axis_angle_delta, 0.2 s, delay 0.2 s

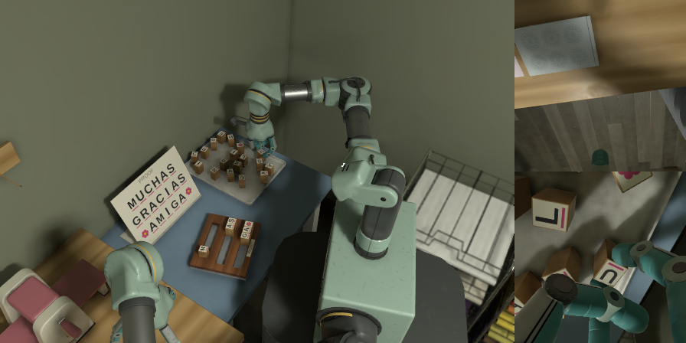R 374 -516 46, 0 0 -100, -58 -82 0, 29, tips 0 27 106, 18 9 147, -17 9 147. L 411 225 248, 0 0 -100, 0 -100 0, 142, tips 0 82 147, 71 -41 147, -71 -41 147. Base. Camera 119 580 1161, 16 -66 -73, -97 -23 0

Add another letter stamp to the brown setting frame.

right position: 0.0 0.0 1.4; gripper: 1.4; thumb: 0.0 0.0 0.0; index: -1.1 -0.1 -0.4; middle: 1.1 -0.1 -0.5
left position: 0.0 0.0 0.0; rotation: -0.57 -0.81 -0.09 0.1
base: 0.0 0.0 0.0
